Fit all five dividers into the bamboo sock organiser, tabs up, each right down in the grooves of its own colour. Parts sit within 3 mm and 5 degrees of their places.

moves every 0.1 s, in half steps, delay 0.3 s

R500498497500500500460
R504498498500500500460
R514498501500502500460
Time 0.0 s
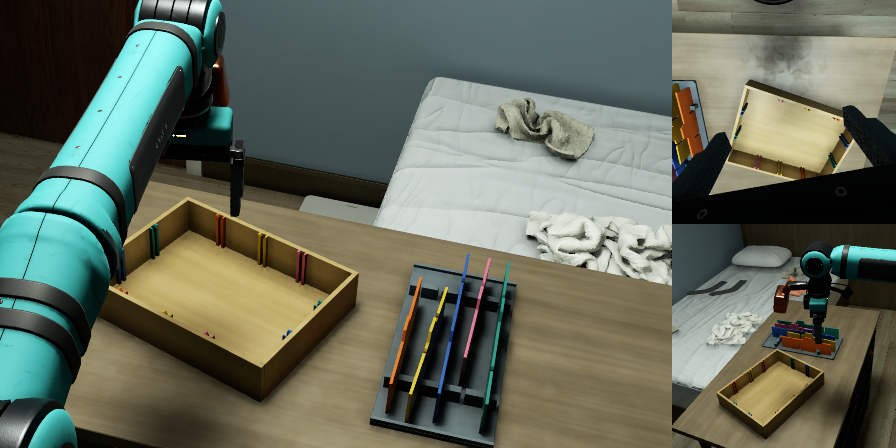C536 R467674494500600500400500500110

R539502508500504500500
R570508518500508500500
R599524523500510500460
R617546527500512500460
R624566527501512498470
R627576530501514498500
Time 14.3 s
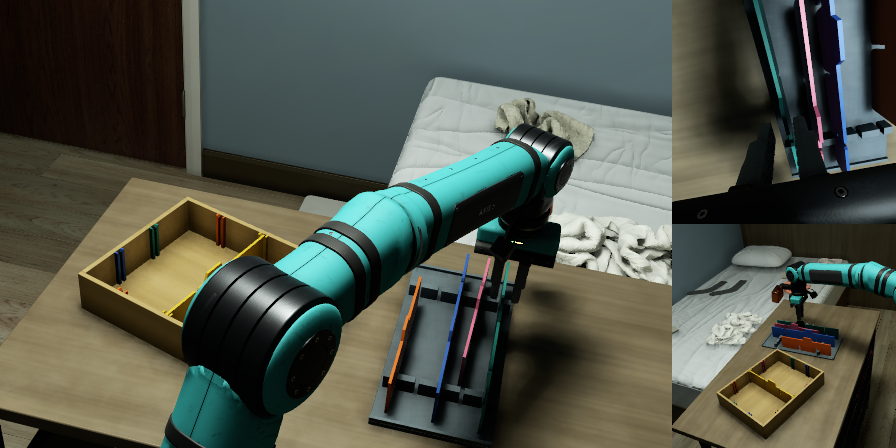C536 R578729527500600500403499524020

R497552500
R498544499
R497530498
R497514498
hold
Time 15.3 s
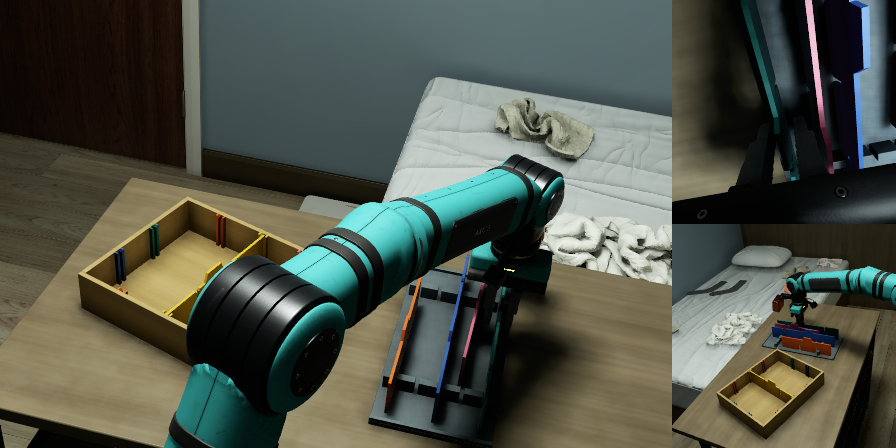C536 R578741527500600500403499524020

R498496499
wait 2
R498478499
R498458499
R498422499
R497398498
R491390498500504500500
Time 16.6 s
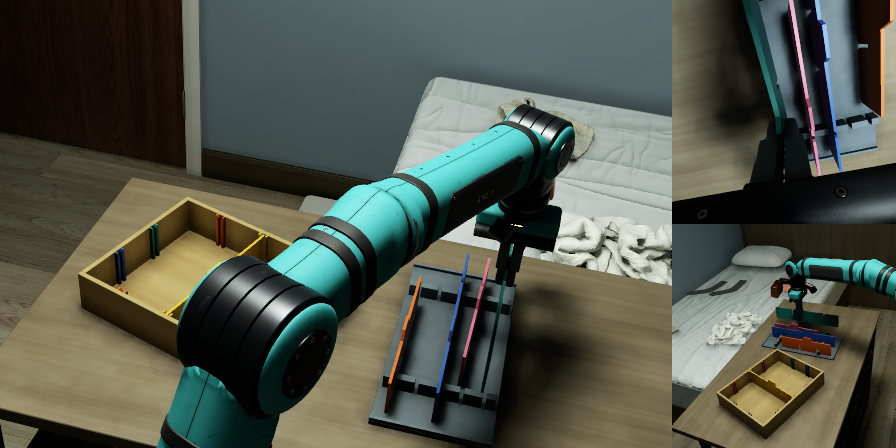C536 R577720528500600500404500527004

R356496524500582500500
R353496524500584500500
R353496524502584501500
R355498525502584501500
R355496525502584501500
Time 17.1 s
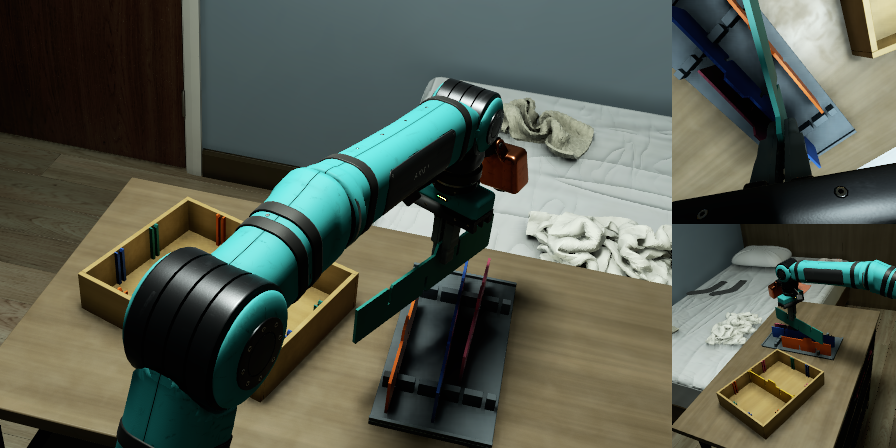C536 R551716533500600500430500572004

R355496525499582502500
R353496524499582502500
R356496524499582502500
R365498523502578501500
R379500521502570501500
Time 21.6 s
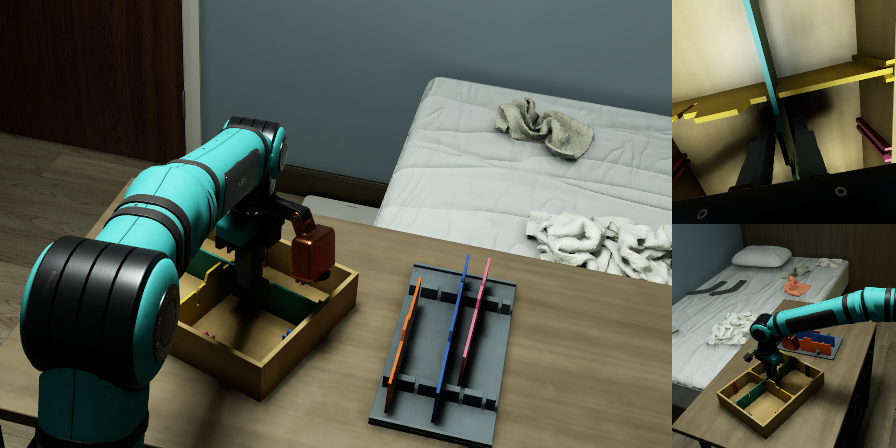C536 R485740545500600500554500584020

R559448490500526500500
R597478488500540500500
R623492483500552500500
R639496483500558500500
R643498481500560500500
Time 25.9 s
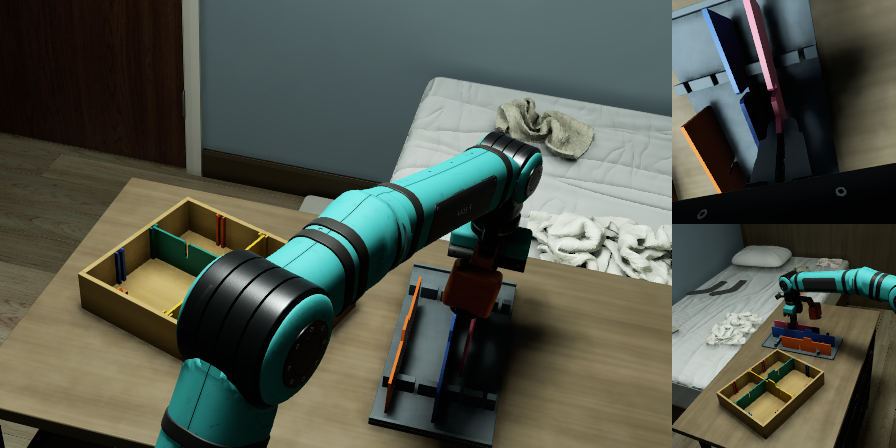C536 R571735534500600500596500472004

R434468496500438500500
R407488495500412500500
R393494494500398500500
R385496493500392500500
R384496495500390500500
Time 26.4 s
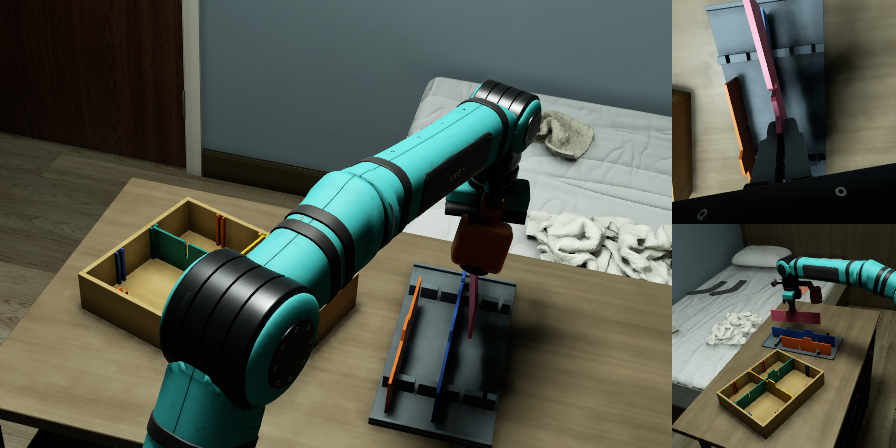C536 R565717534500600500600500493004

R384496495500390500500
R384498495500390500500
R385496493502390501500
R385496493502388501500
R385496493502388501500
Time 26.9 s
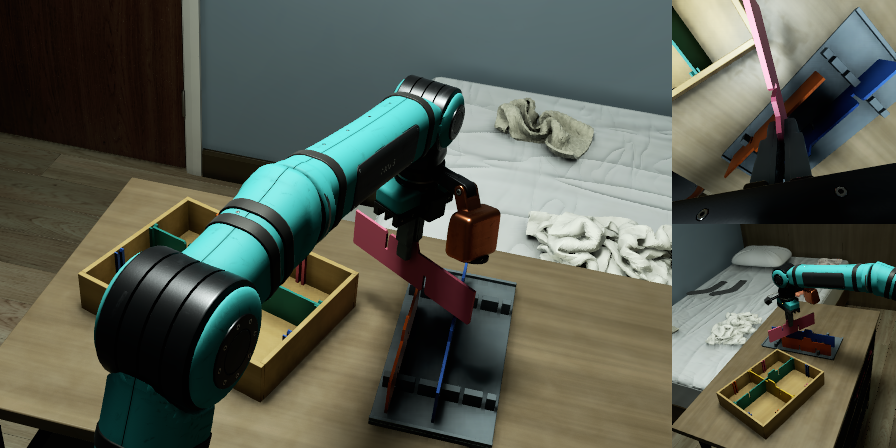C536 R539716533500600500569500572004

R383496493500390500500
R383496493500390500500
R385496493502390501500
R394498495502398501500
R407502495502410501500
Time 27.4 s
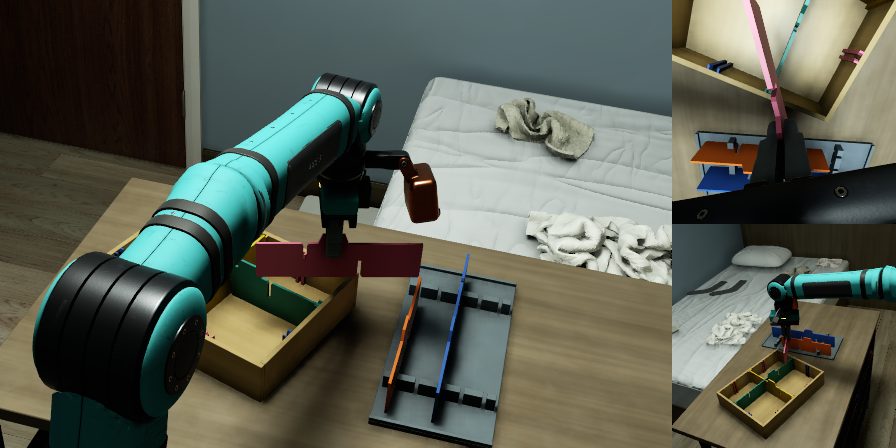C536 R512716532500600500485500599004

R434512496502436501500
R460522496502464501500
R484526498499486502500
R496520499
hold
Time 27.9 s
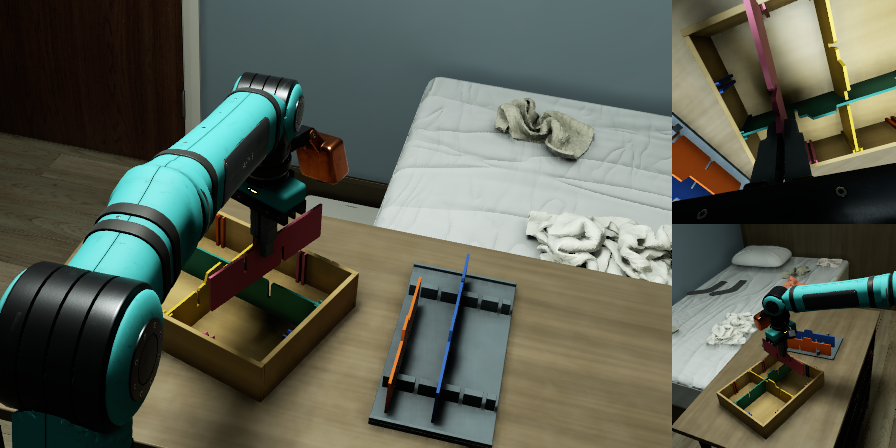C536 R489717531501600500420500559004

R500502497
hold
R498498499
hold
hold
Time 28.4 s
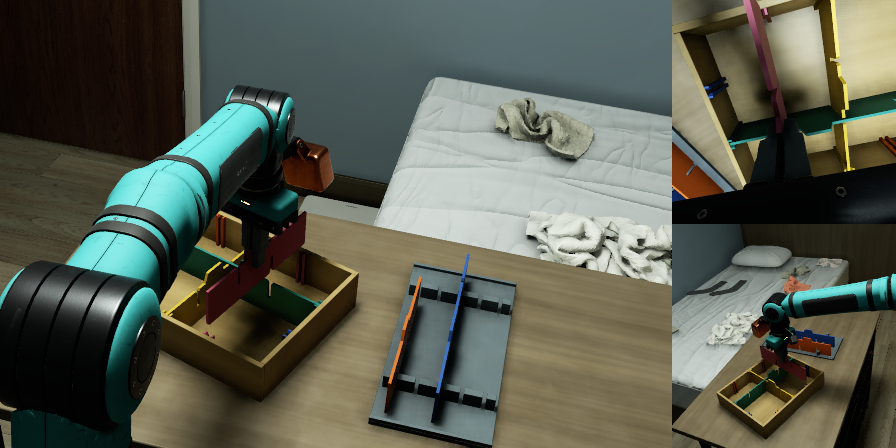C536 R487722531500600500416500554004

hold
R500506497
R500516497501498498500
R500520497
R498518499
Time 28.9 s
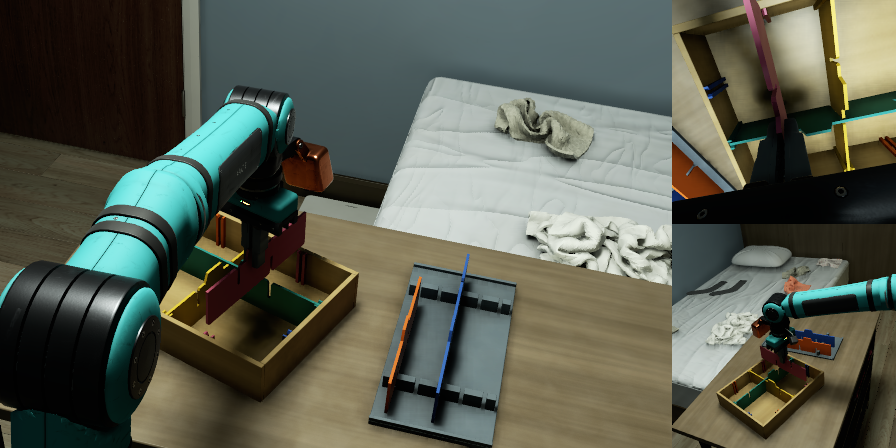C536 R487722531500600500416500554004

R498518499
R500520497
R500528497
R498536499
R498544499
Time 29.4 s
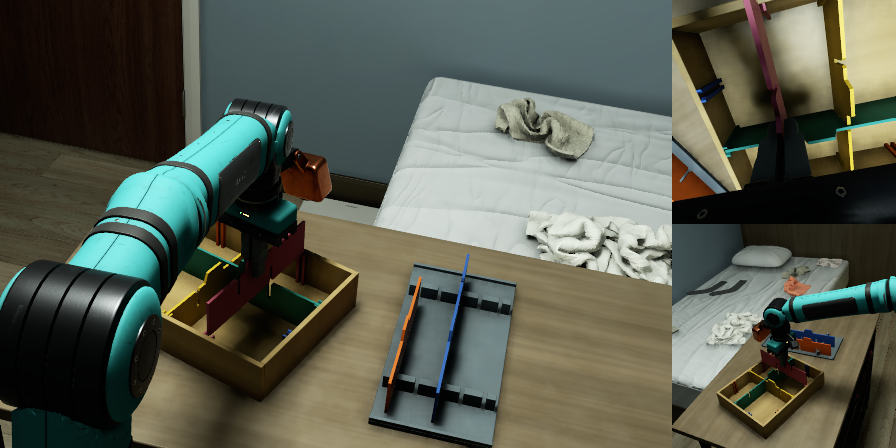C536 R487727531500600500416500554004

R498546499
R500542497
R500534497
R500524497
R498514499
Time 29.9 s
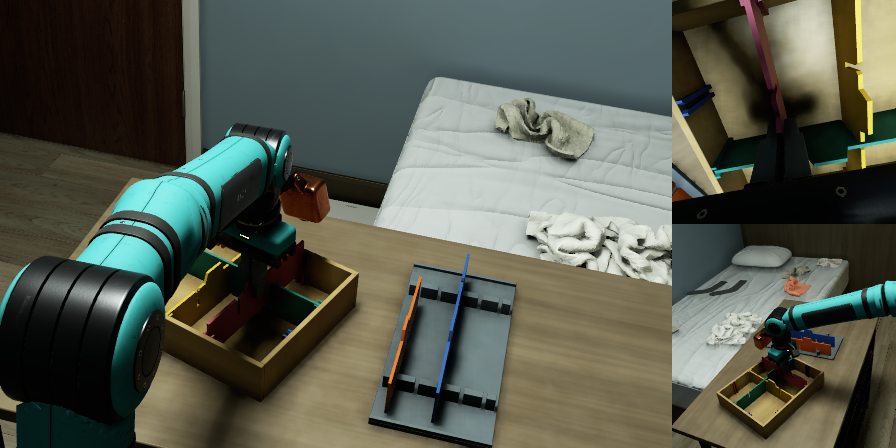C536 R487737531500600500416500554004

R498506499
hold
hold
R498498499502500501516
hold
hold
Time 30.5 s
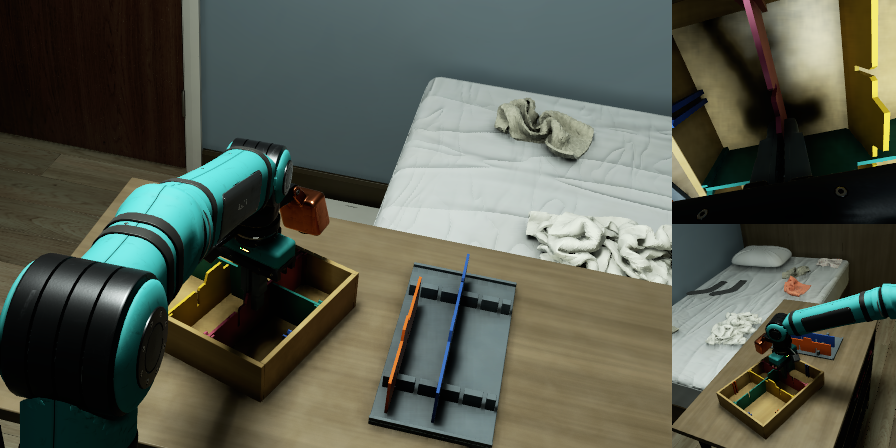C536 R487742531500600500416500554004

hold
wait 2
R498480499
R498460499
R501426498
R508408496
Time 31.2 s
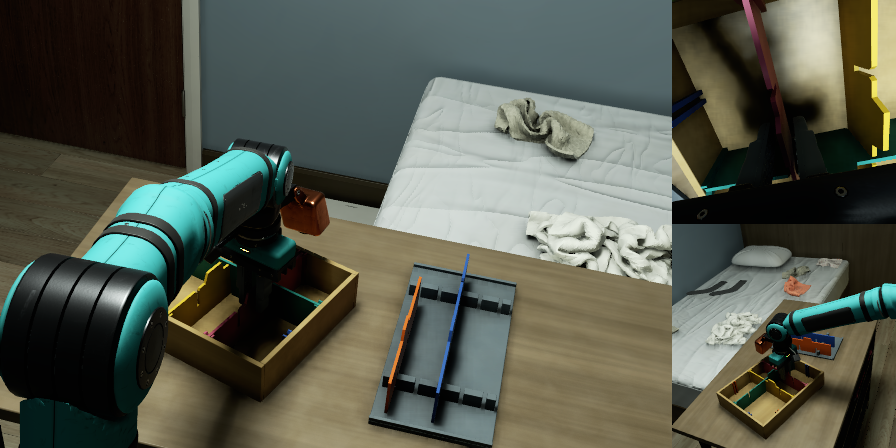C536 R487742531500600500416500554020

R530418491500496500500
R558448485498492499500
R596478479498488499500
R621492473500484500500
R636496470500482500500
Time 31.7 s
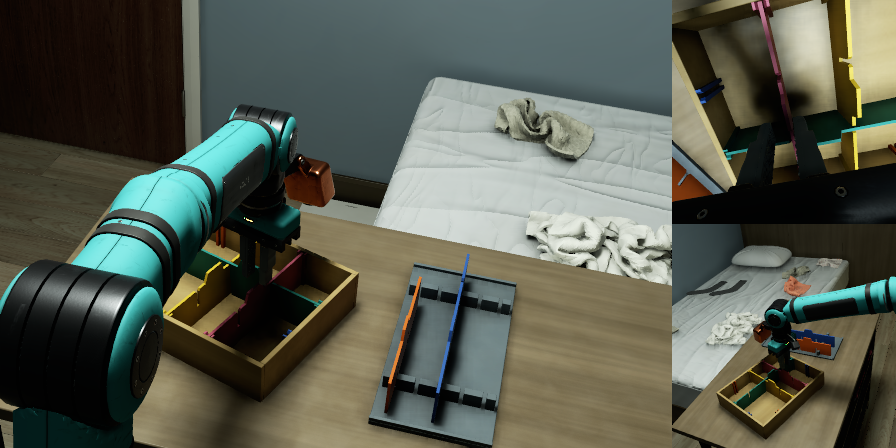C536 R489727531500600501415499553020

R640496468500482500500
R640498468501482498500
R639498467501482498500
R639498467500482497500
R637498469498482499500
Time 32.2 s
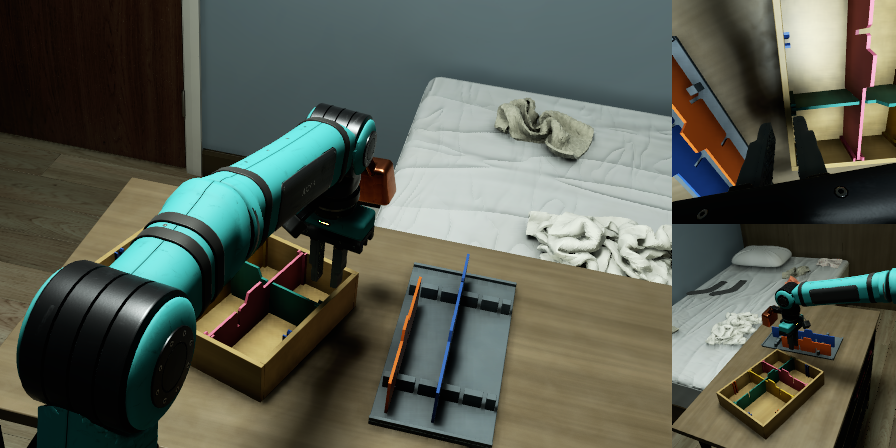C536 R516724525499600500409499542020

R626498470498484499500
R608500476500486497500
R572508483500490497500
R539520490
R511522496
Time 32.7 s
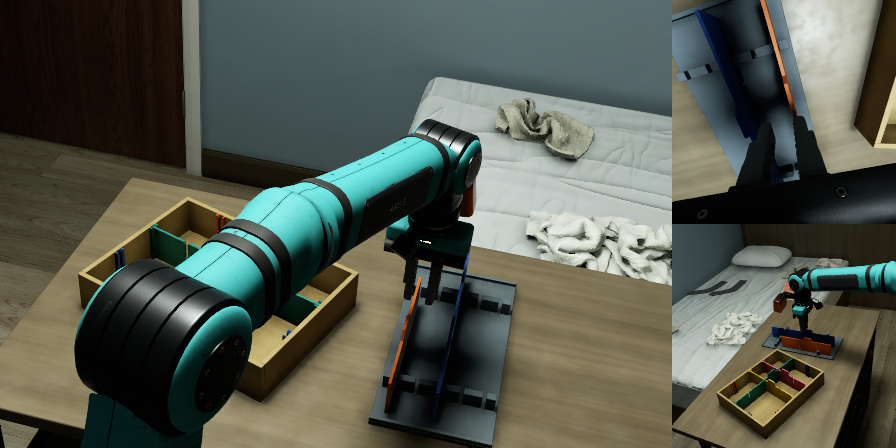C536 R549724518499600500404499528020

R501516498
R497506498
hold
hold
hold
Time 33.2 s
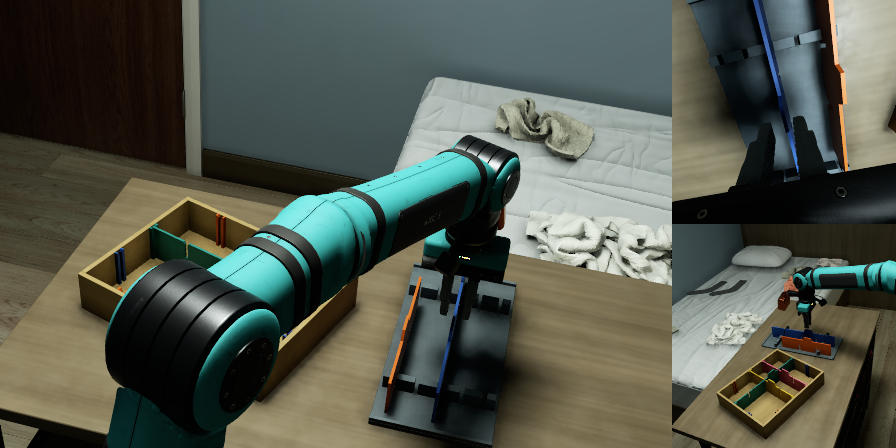C536 R559728516500600500403500524020

R498512499
R498528499
R498546499
R498552499
R498546499
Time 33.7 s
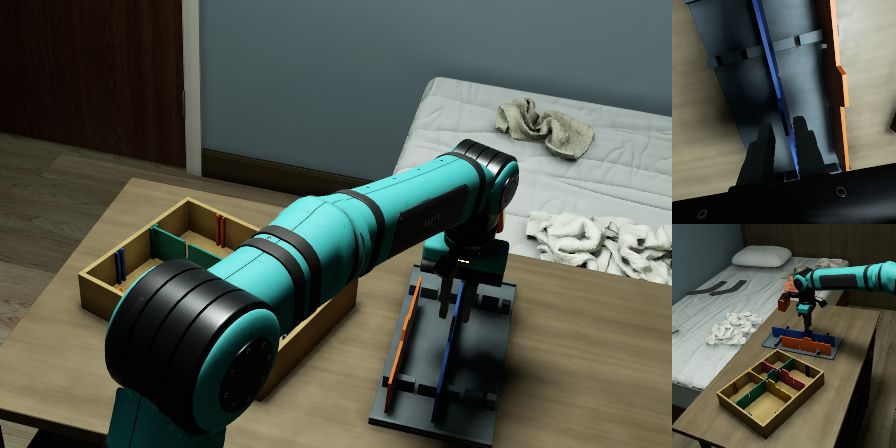C536 R559730516500600500403500524020

R498532499
R498514499
hold
hold
hold
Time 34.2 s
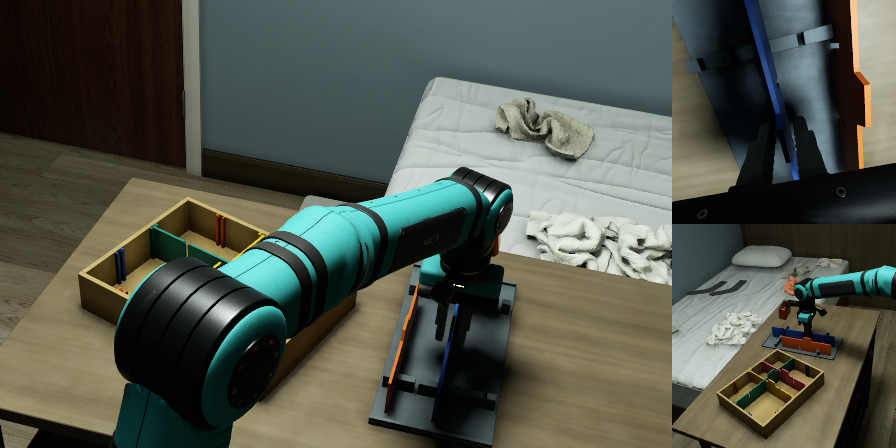C536 R559741516500600500403500524020

R498498499500500500480
hold
hold
hold
hold
hold
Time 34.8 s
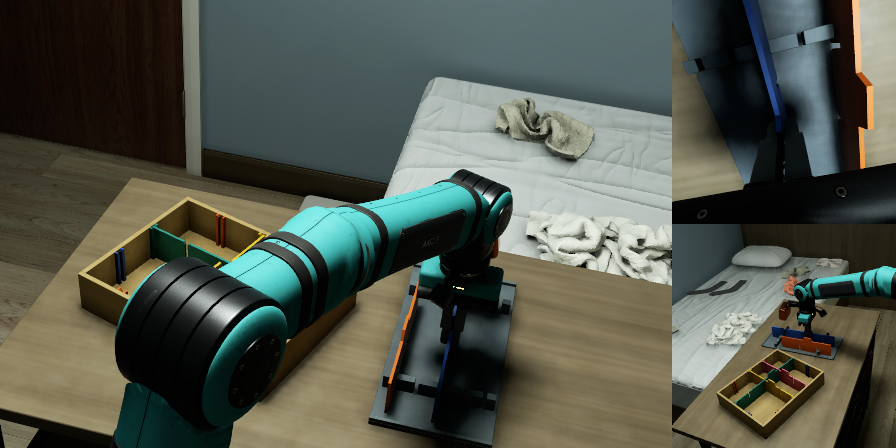C536 R559741516500600500403500524004

R497482498
R497462498
R500428497
R498404499
R496392499
R486400499500496500500
R462430503500484500500
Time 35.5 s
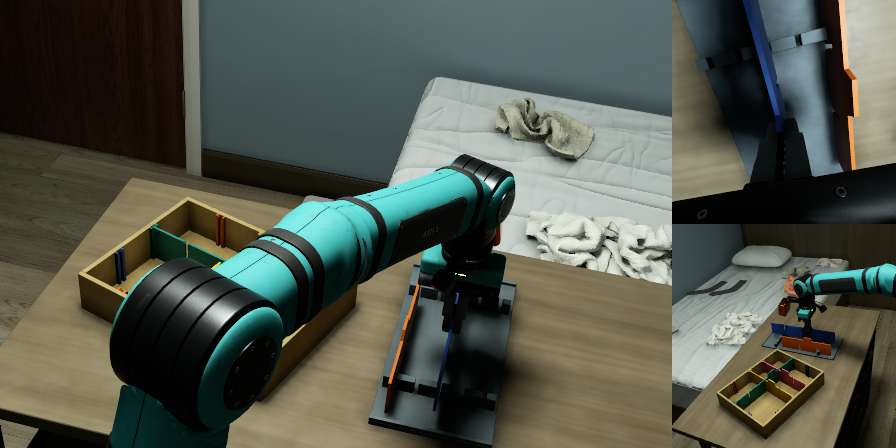C536 R559733516500600500403500524004

R433462508500470500500
R398486513500458500500
R375494516502450501500
R362496516502444501500
R361496517502442501500
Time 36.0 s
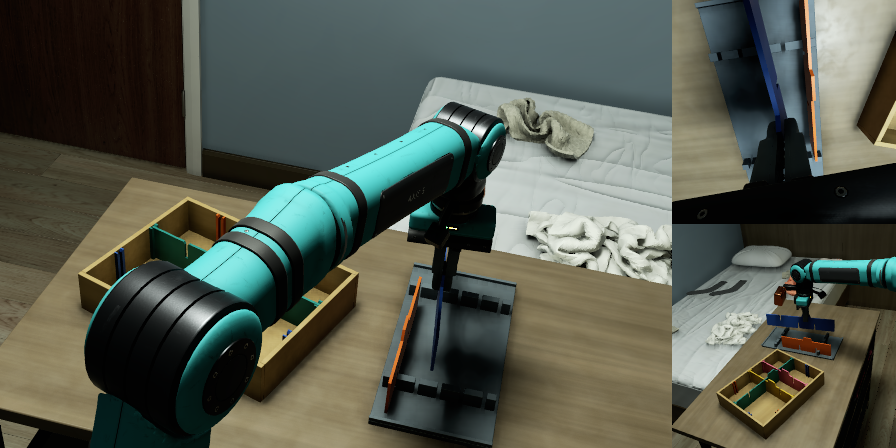C536 R550717517500600499401500511004

R361496517502442501500
R361498517502444501500
R359496516502444501500
R358498518499442502500
R358496518499442502500
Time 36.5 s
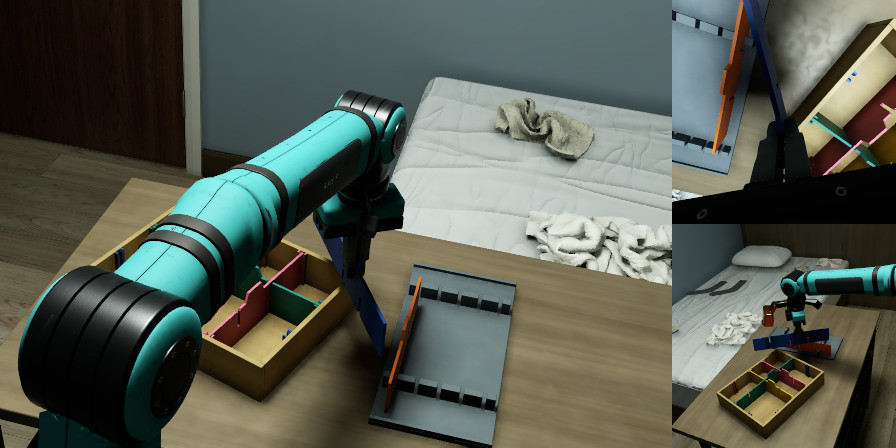C536 R519716521501600500406501466004

R363498518499444502500
R375498516502448501500
R392502514502456501500
R424514509500470503500
R458524505500484503500
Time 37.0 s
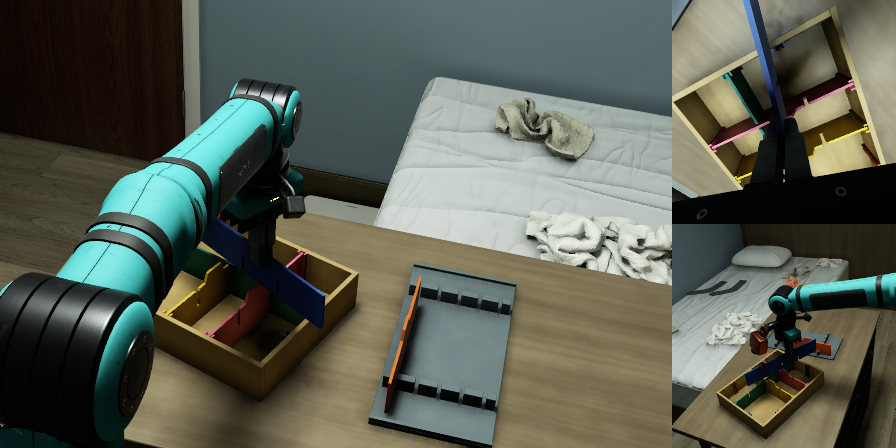C536 R487716526501600500431500427004

R484526500
R496520499500498500500
hold
hold
hold
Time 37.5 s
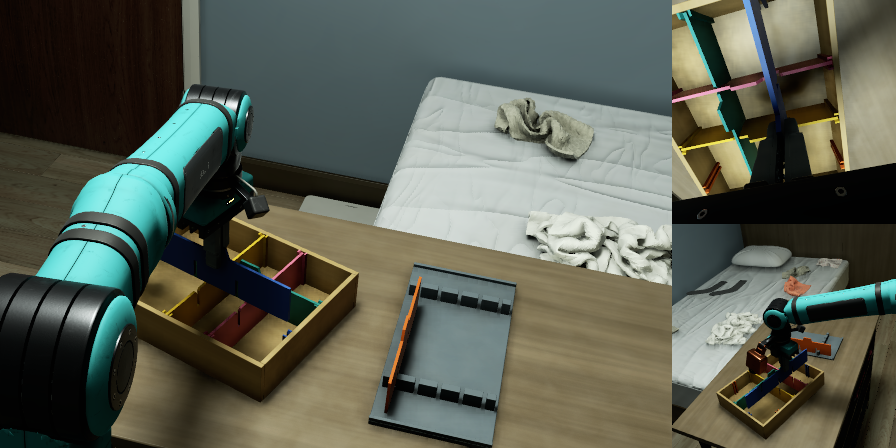C536 R474721528500600500446500416004

hold
hold
R501498498
hold
hold
R500498497
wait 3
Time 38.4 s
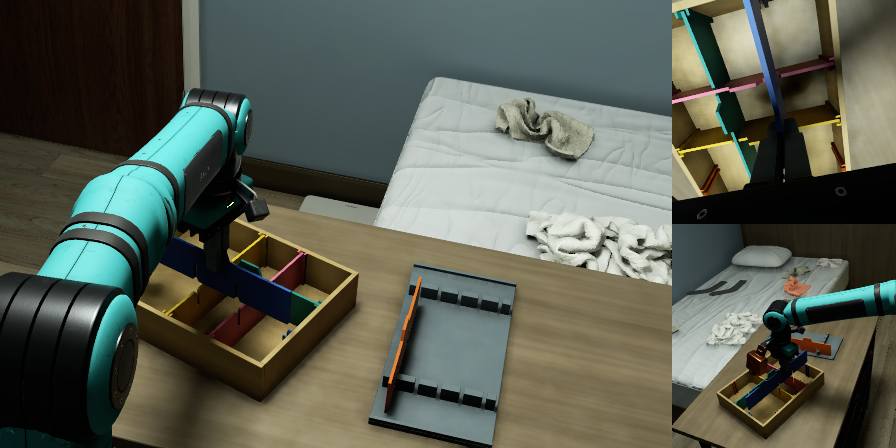C536 R474722528500600500446500416004

R498508499
R500516500
R500522500
R500520500502500501500
R498518499
R500518497
R500526497
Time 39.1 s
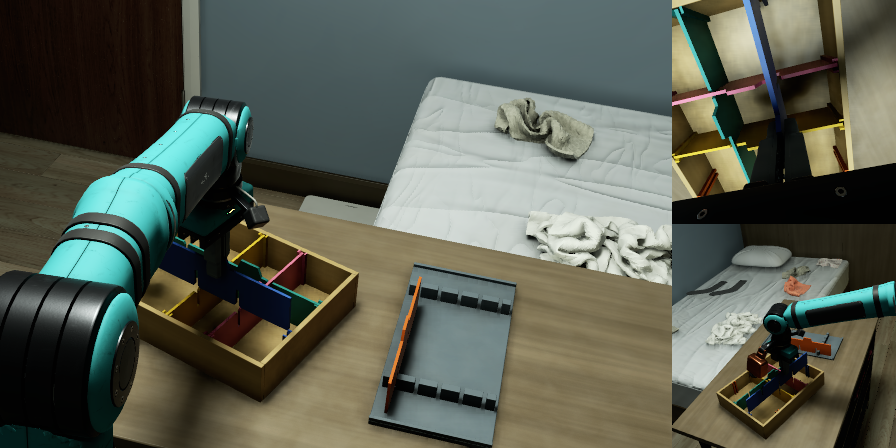C536 R474725528500600500446500416004

R500536497
R498544499
R498546499
R498542499
R500536497
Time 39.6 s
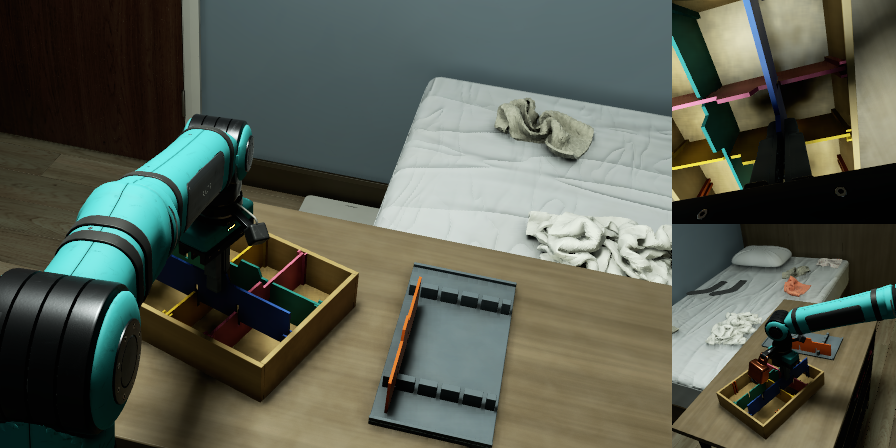C536 R474732528500600500446500416004

R500524497
R500516497
hold
hold
R498500499500500500516
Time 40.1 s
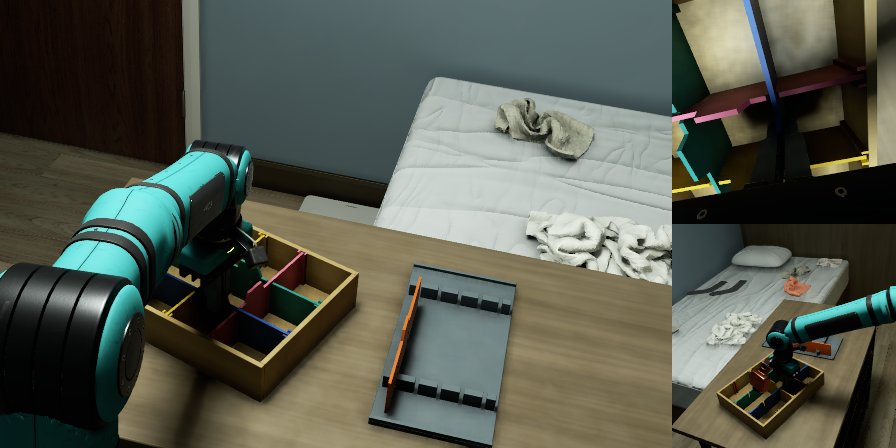C536 R474741528500600500446500416004

R498498499
hold
hold
hold
hold
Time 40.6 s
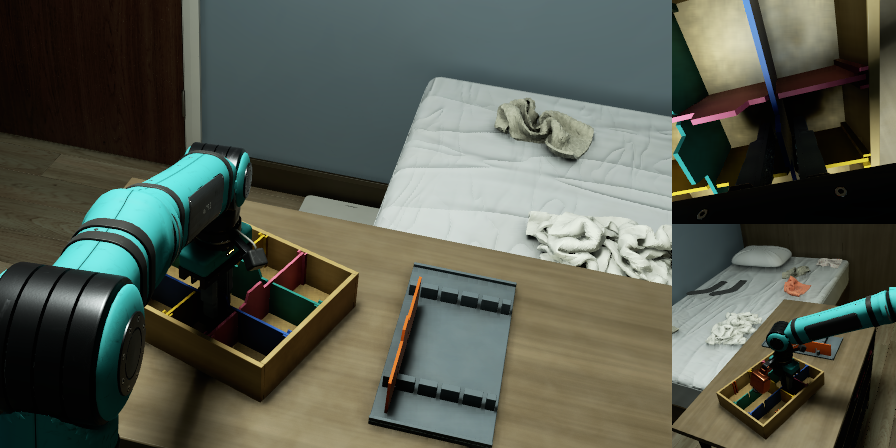C536 R474742528500600500446500416020

R500482500
R500462500
R501430498
R505412497500504500500
R526418493500514500500
R553446488500528500500
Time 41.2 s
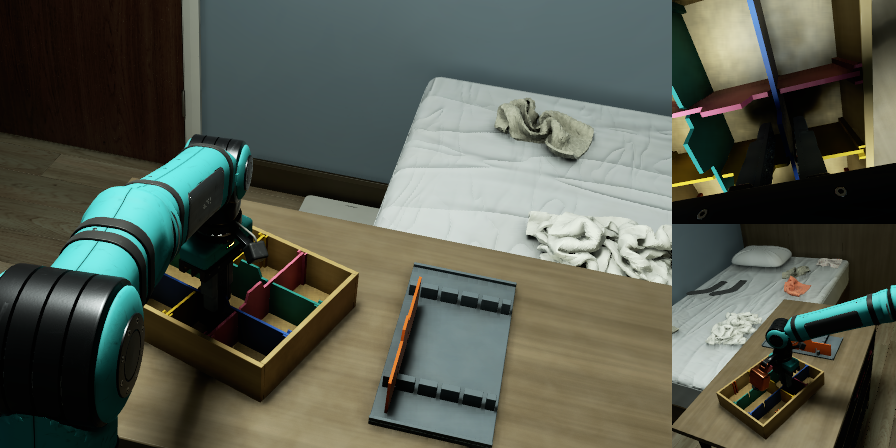C536 R474738528500600500446500416020

R588476483500546500500
R614490478500560500500
R631496474500568500500
R636498473500572500500
R638498472498572499500
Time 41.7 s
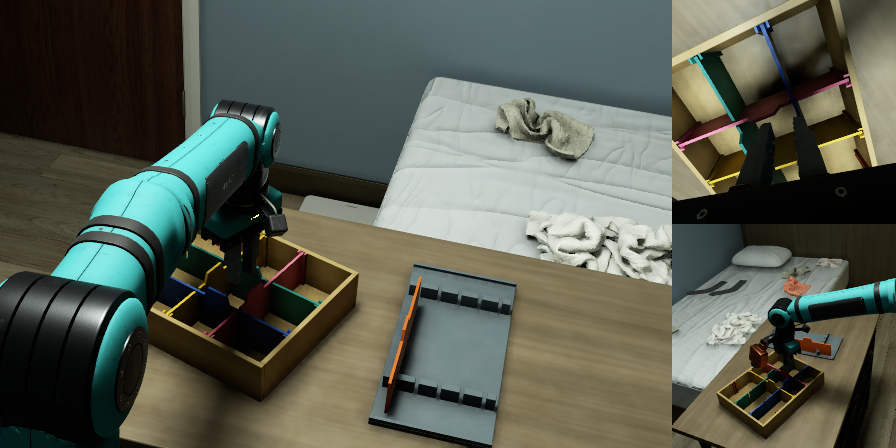C536 R485724526500600500429500429020

R638498472500572497500
R638498472500572497500
R634498473500572497500
R621500476500564497500
R600502480500554497500
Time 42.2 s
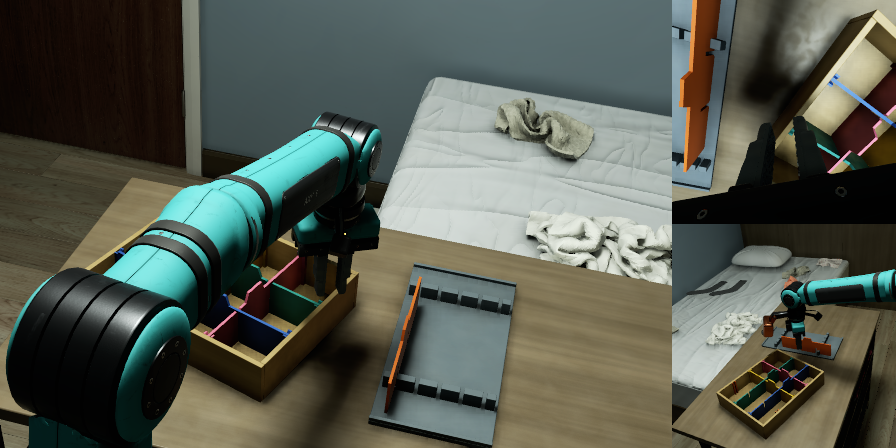C536 R517724520499600500402499480020

R565510485500534497500
R535520492501518498500
R511522496
R501514498
R498506499498500499500
